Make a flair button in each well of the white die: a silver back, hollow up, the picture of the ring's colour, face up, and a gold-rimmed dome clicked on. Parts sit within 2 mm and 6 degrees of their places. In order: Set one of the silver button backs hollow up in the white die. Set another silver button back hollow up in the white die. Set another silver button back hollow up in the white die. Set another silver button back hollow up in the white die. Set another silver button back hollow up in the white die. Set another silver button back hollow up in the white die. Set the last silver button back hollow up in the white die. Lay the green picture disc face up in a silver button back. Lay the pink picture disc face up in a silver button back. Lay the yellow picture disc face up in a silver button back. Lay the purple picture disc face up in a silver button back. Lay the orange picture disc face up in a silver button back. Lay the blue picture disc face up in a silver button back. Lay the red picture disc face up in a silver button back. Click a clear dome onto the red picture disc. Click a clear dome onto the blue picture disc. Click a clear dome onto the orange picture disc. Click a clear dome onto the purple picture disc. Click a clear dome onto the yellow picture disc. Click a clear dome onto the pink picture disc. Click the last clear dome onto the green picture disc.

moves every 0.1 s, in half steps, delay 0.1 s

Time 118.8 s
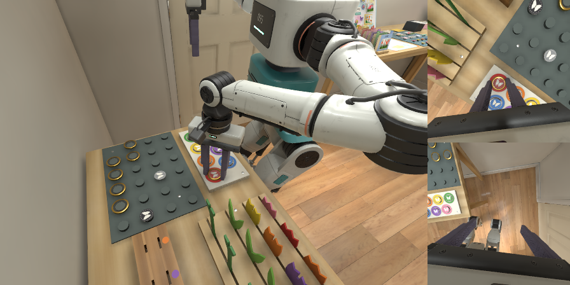C542 R482567458500600500486500599128e490511532 L503618345500600499406500534040e560539298

L500498500
hold
hold
hold
hold
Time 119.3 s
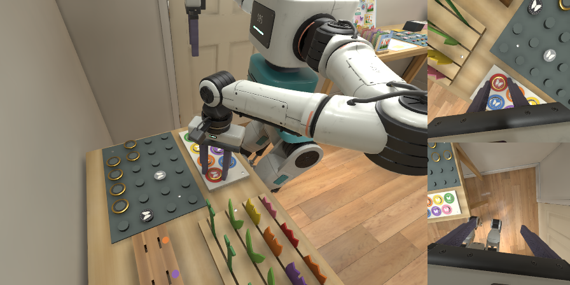C542 R482567458500600500486500599128e490511532 L503617345500600500406500534048e560539298

L500488500
L496474498500500500503
L476470491
Re500500500 L454474481e470486503
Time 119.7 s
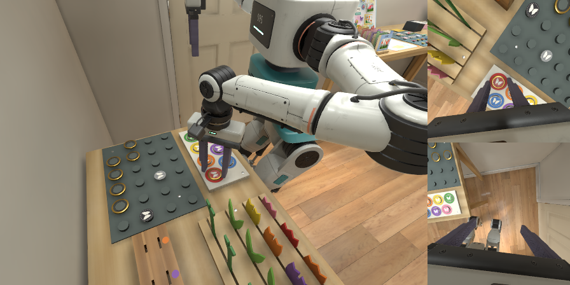C542 R482567458500600500486500599128e490511532 L502614345500600500406500534048e561538298

L429484469
L410494462500500500503
L404500459500500500503
L402500459499500502503
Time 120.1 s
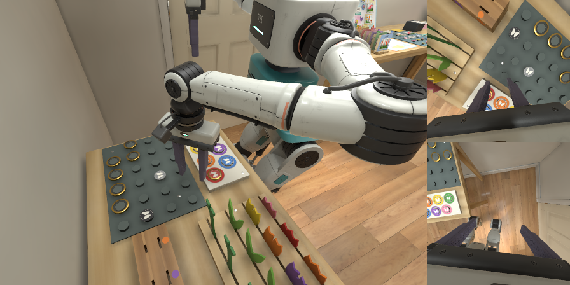C542 R482567458500600500486500599128e490511532 L485611338500600501406500534048e551536300

L402500459499500502503
L402500459e429494529
L402502459e427496534
L405502458e428496539
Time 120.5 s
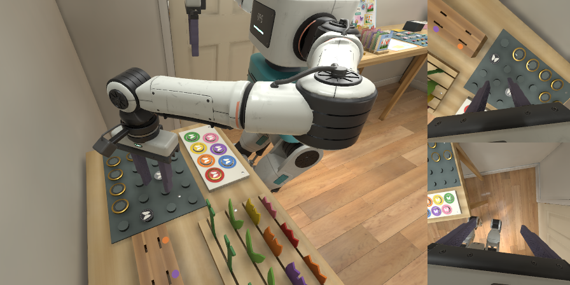C542 R482567458500600500486500599128e489510532 L461611328501600501406500534051e532535307

L414502462e435504540
L425500467e441504541
L447510477e453508533
L467518485
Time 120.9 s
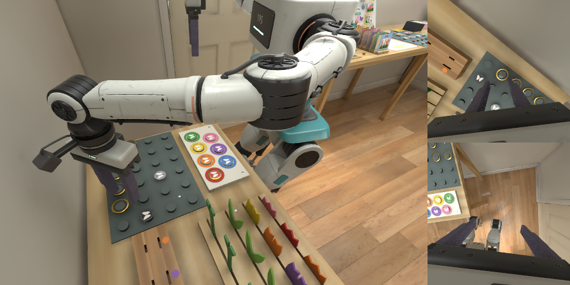C542 R482567458500600500486500599128e490510532 L445611321501600501406500534051e519536316

L485516491
L495510497
hold
hold
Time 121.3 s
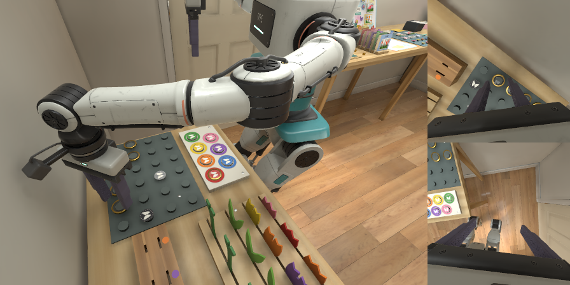C542 R482567458500600500486500599128e489510532 L443614320500600501406500534051e517538318

hold
hold
hold
L501518498
L501532498
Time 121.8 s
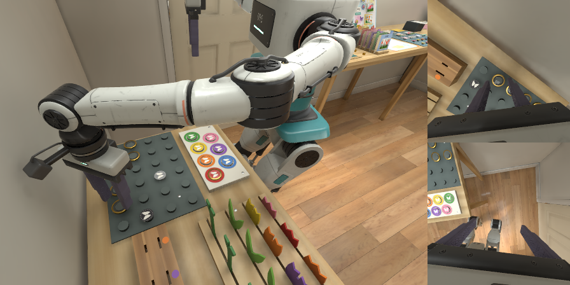C542 R482567458500600500486500599128e489510532 L443614320500600500406500534051e517538317

L501528498
L500514500
hold
L500502500
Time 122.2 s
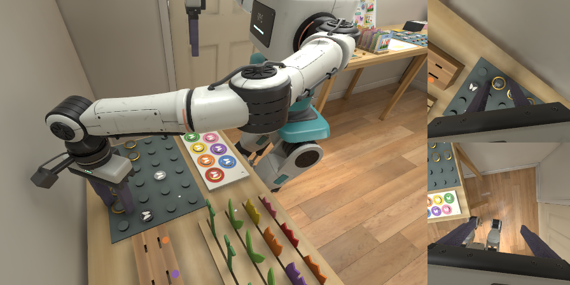C542 R482567458500600500486500599128e489510532 L443619320500600500406500534051e517540318

L500500500500500500478
L500500500
hold
hold
hold
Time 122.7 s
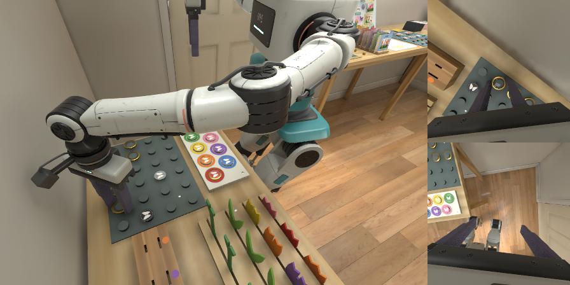C542 R482567458500600500486500599128e489510532 L443619320500600500406500534040e517540318

hold
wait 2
L500482500
L504466502
L519464511
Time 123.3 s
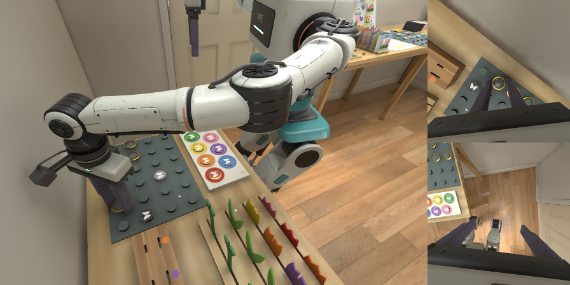C542 R482567458500600500486500599128e489510532 L443615320500600500406500534040e518538317

L540470523
L562482533
L575490542
L583496545501500498500
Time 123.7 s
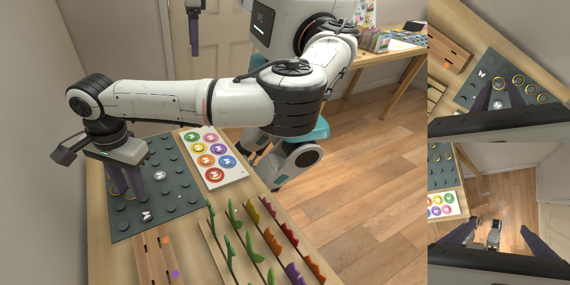C542 R482567458500600500486500599128e489510532 L455611327499600500406499534040e529536309

L584498546
L583500548
L583502548
L584502546e548496483
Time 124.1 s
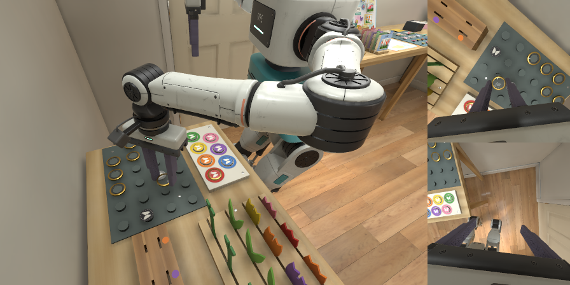C542 R482567458500600500486500599128e489510532 L471611336499600499406499534040e538536304

L584500546e544494485
L583500548
L583500548
L583500545
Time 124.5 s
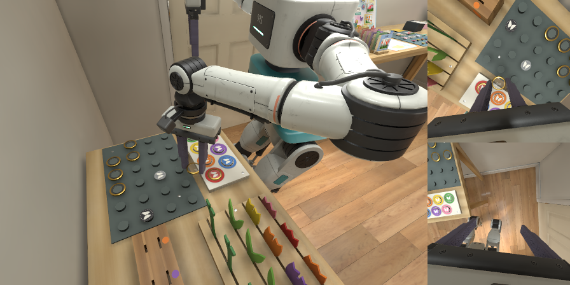C542 R482567458500600500486500599128e490511532 L490611346499600500406499534040e549535301

L581502545
L575502542
L563502534
L544508525
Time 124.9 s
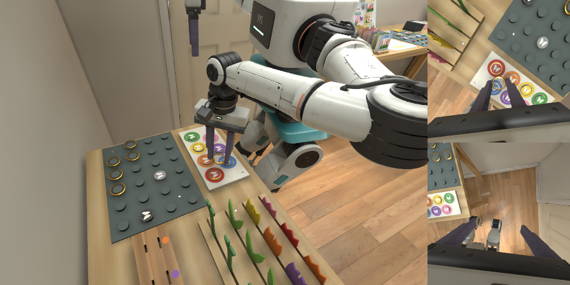C542 R482567458500600500486500599128e490511532 L509611356499600500406499534040e557537299

L526516515
L512520508
L504518502
L500514500
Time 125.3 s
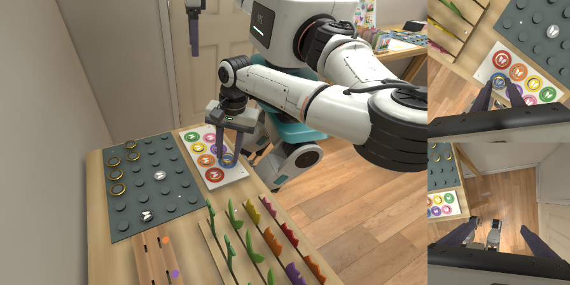C542 R482567458500600500486500599128e490511532 L512614358500600500406500534040e557538299

L500508500
L500504500
hold
hold
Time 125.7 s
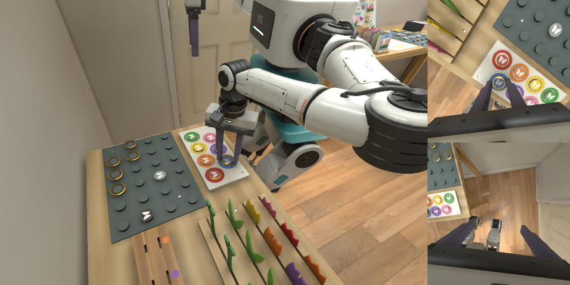C542 R482567458500600500486500599128e490511532 L512616358500600500406500534040e557539299

hold
L498504499
L500510500
L500514500
L500514500
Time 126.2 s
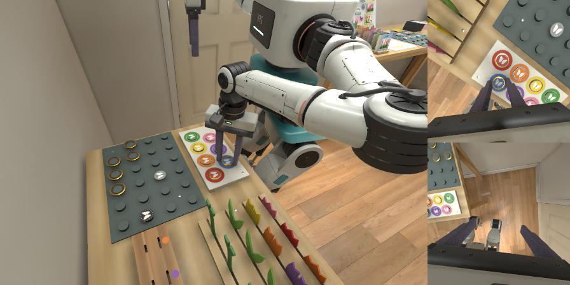C542 R482567458500600500486500599128e490511532 L512617358500600500406500534040e557539299

L500518500
L500522500
L500524500
hold
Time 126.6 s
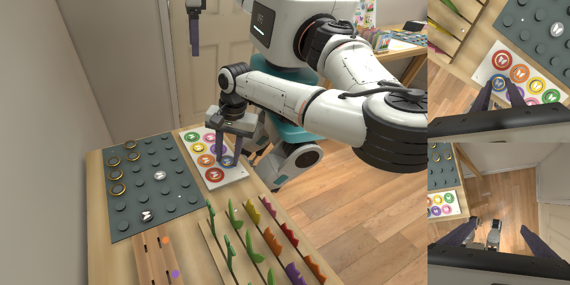C542 R482567458500600500486500599128e490511532 L512618358500600500406500534041e557539299

hold
L500508500500500500510
L500498500500500500508
hold
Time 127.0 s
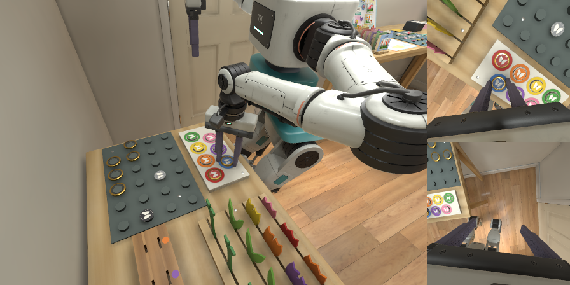C542 R482567458500600500486500599128e490511532 L512618358500600500406500534040e556539299

L502498501
hold
hold
hold
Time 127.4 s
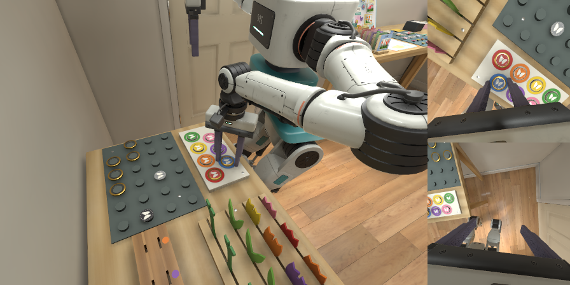C542 R482567458500600500486500599128e490511532 L512617358500600500406500534048e557539299

hold
L498490499
L498480499500500500476
L500486500
L502496501
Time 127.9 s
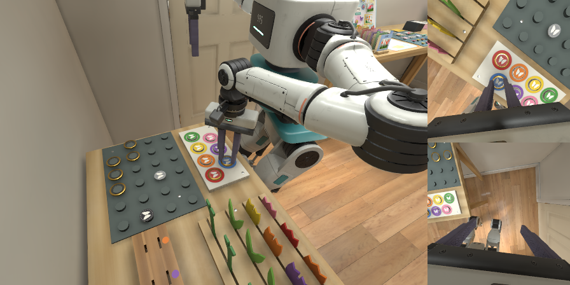C542 R482567458500600500486500599128e490511532 L512615358500600500406500534024e557538299

hold
hold
L498506499
L498512499
L500516500e496498500
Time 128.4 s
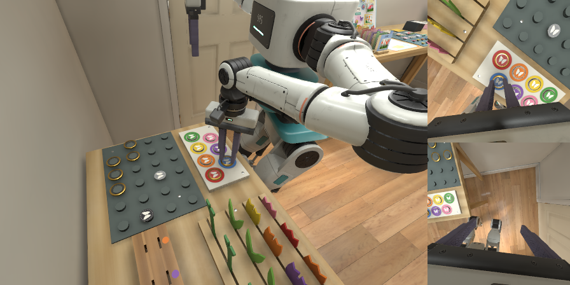C542 R482567458500600500486500599128e490511532 L512615358500600500406500534024e557539299

L500518500e496498500
L500524500
L502528501
L502526501
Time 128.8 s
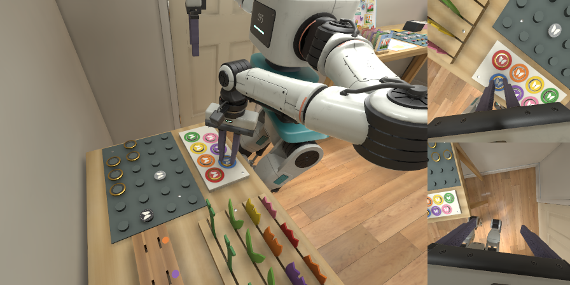C542 R482567458500600500486500599128e489510532 L512616358499600499406500534024e557538299

hold
hold
L502506501
L502490501
L502486501
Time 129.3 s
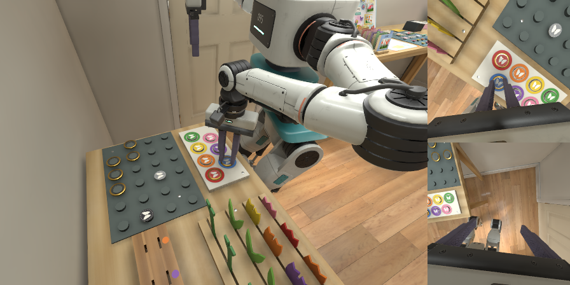C542 R482567458500600500486500599128e490511532 L512616358500600499406500534024e557538299

L500490500
hold
hold
L479488492500500500526
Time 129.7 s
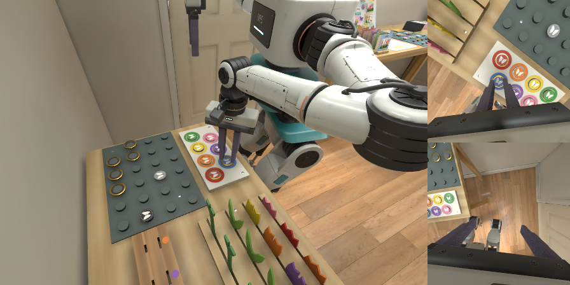C542 R482567458500600500486500599128e490511532 L512614358500600500406500534024e557538299

L454478485
L431482477
L416492472
L411498469e455488512
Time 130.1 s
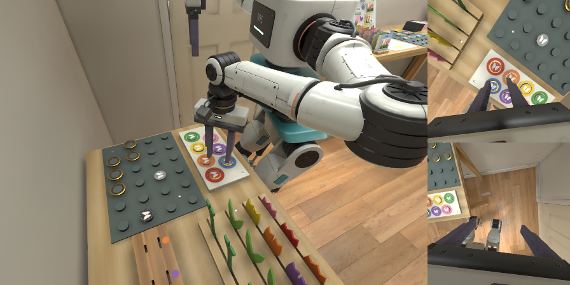C542 R482567458500600500486500599128e490511532 L503611355500600500406500534050e553537299

L411500469
L411498469
L410500471
L408502470
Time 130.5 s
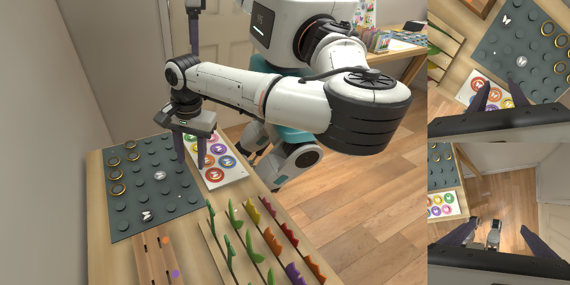C542 R482567458500600500486500599128e490511532 L483611348501600500406501534050e542535303

L409500468
L411500469
L411502469
L409502468e442496539
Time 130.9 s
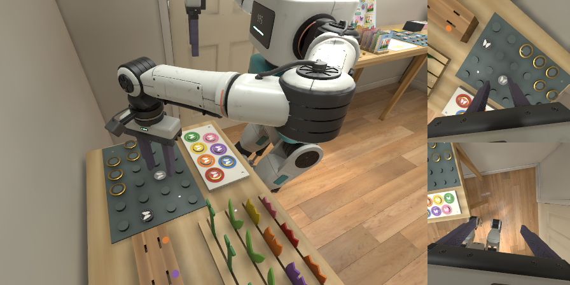C542 R482567458500600500486500599128e490511532 L461611341501600500406501534050e527536310

L411500469
L420498473
L431502477
L451510482
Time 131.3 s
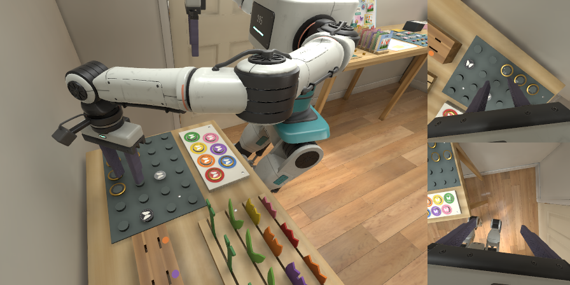C542 R482567458500600500486500599128e490511532 L444610335501600500406501534050e517535318

L470518488
L487516494
L496510498
hold
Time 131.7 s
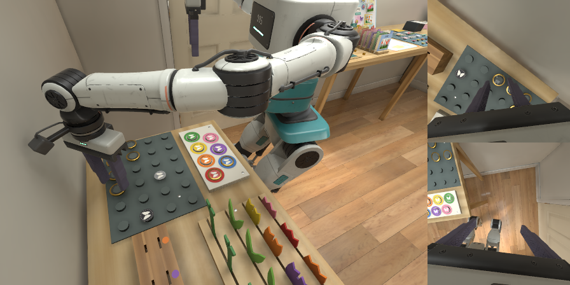C542 R482567458500600500486500599128e490511532 L437613333500600500406500535050e511538324

L500502500
hold
hold
L500516500
L500532500
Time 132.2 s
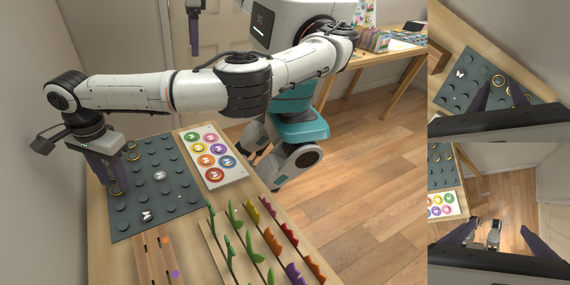C542 R482567458500600500486500599128e490511532 L437614333500600500406500534050e511538324

L500528500
L499514502
L499504502
L500502500
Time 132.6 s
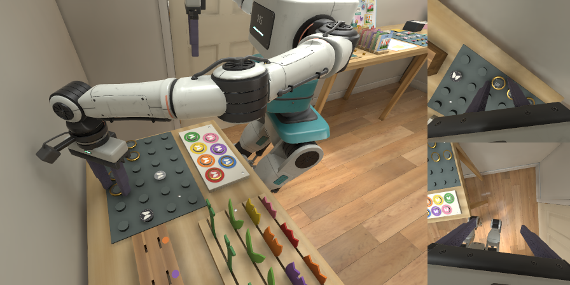C542 R482567458500600500486500599128e490511532 L437619333500600500406500534050e511540324

L500500500500500500479
hold
hold
hold
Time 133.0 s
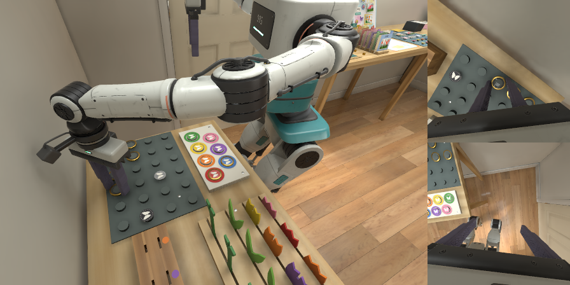C542 R482567458500600500486500599128e490511532 L437619333500600500406500534040e511540324

hold
hold
L501482498
L504466500
L524464511
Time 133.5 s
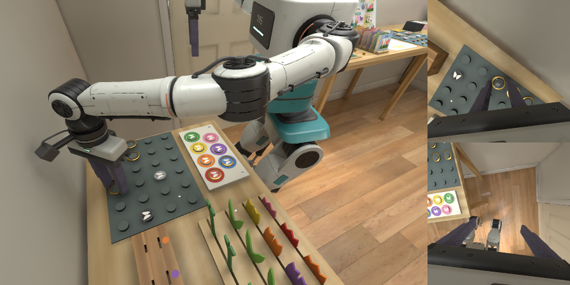C542 R482567458500600500486500599128e490511532 L437615333500600500406500534040e511539323

L547472522
L571482531
L588490539
L594496544
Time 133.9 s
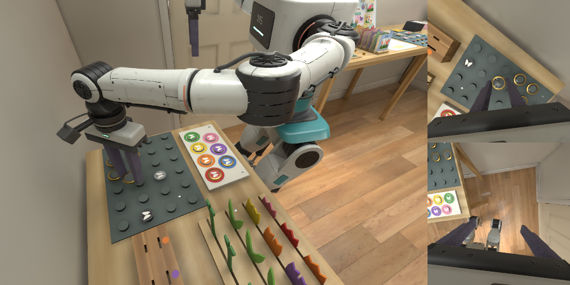C542 R482567458500600500486500599128e490511532 L449611338499600499406499534040e519536316

L598500546
L599500544e549492470
L597500543
L596502545
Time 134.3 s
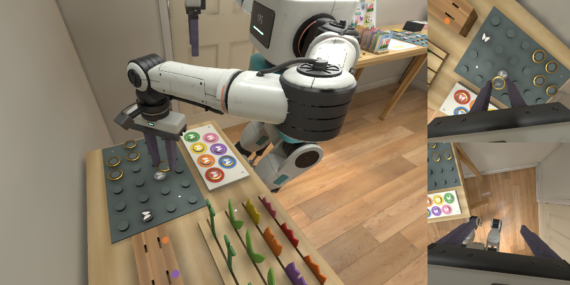C542 R482567458500600500486500599128e489510532 L473610349499600499406499534040e534534306

L596504545
L588502539
L575502533
L552510525
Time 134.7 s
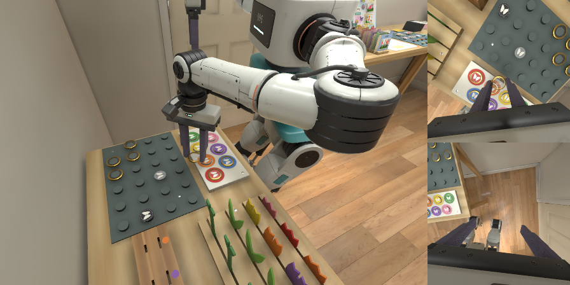C542 R482567458500600500486500599128e489511532 L492611358499600499406499534040e542535303

L531518514
L514520507
L505518503
L500514500
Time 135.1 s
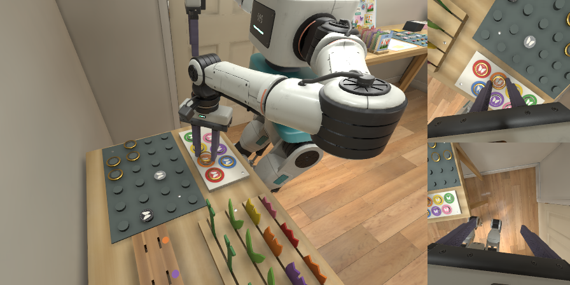C542 R482567458500600500486500599128e489510532 L496614360500600500406500534040e543536302

L498508499
hold
L500502500
hold
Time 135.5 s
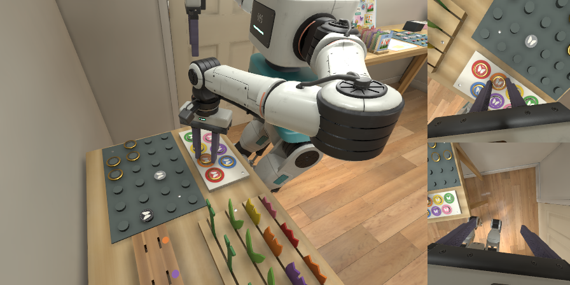C542 R482567458500600500486500599128e490510532 L496616360500600500406500534040e543537302

L500500500
hold
L500504500
L500510500
L500514500
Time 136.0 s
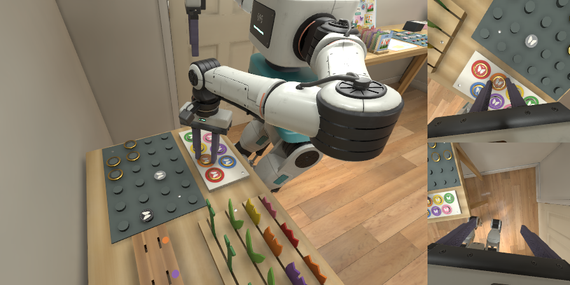C542 R482567458500600500486500599128e490510532 L496616360500600500406500534040e543537302

L500514500
L500518500
L500522500
L500522500
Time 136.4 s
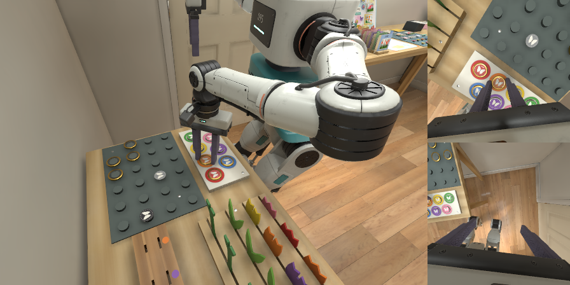C542 R482567458500600500486500599128e489510532 L496617360500600499406500534040e543538302

hold
hold
hold
Re501500498 L500508500503500499510e500494500
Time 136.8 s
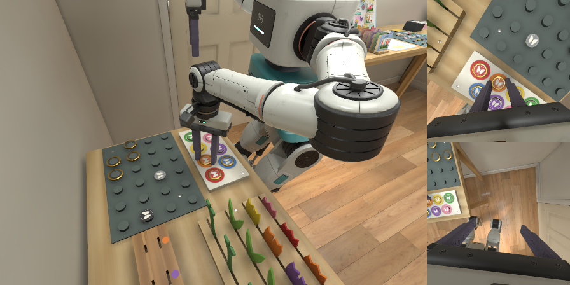C542 R482567458500600500486500599128e489511532 L496618360500600499406500534040e543538302

L501498498503500499508
hold
L500498500
hold
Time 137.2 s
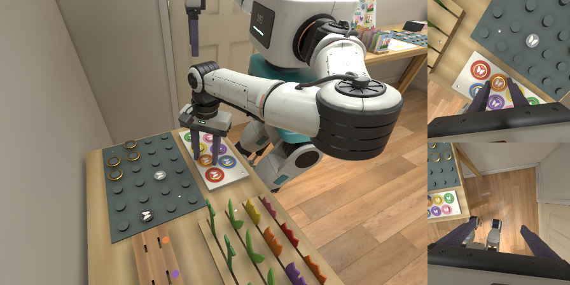C542 R482567458500600500486500599128e490511532 L496618359500600500406500535049e543537302

hold
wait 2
L500488500
L498474499500498500503
L480470495
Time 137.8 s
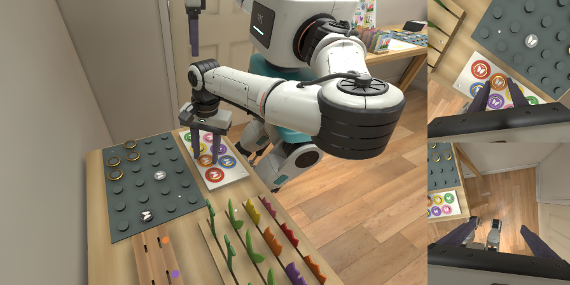C542 R482567458500600500486500599128e490511532 L496615359500600500406500534048e544536302

L456474490
L432484486
L417494483
L412500481
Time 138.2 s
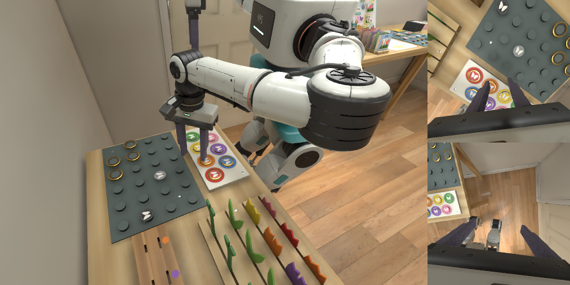C542 R482567458500600500486500599128e490511532 L484611357500600501406500534051e539535304

L410500480
L410500480e451494528
L410500480
L410500480
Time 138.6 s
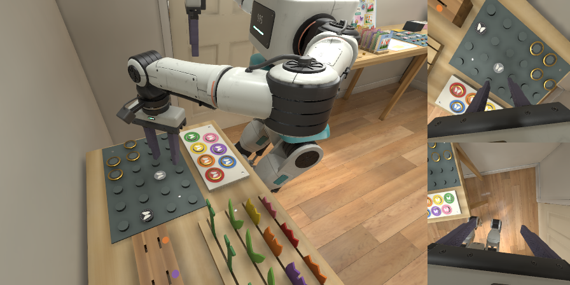C542 R482567458500600500486500599128e490511532 L462611352501600501406501534051e525534312

L410502480
L410500480
L412500481
L420502482
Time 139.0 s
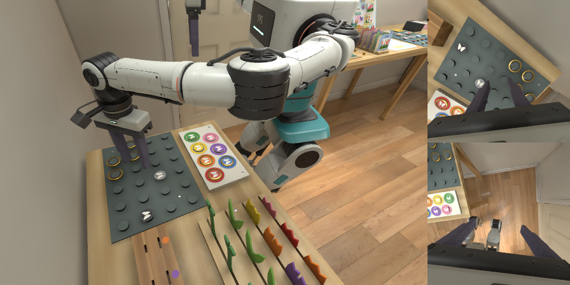C542 R482567458500600500486500599128e490511532 L445611348501600501406501534051e516535319

L430502485
L450508488
L470516493
L486516496
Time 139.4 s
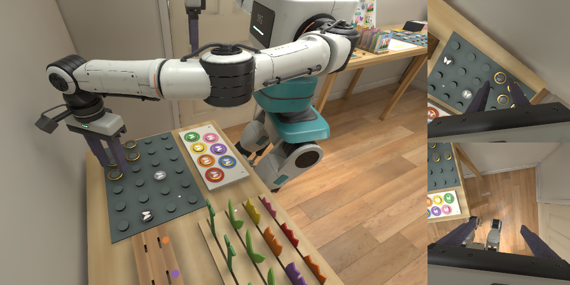C542 R482567458500600500486500599128e490511532 L431612346501600501406500534051e505538332

L496510498
hold
L500502500
hold
hold
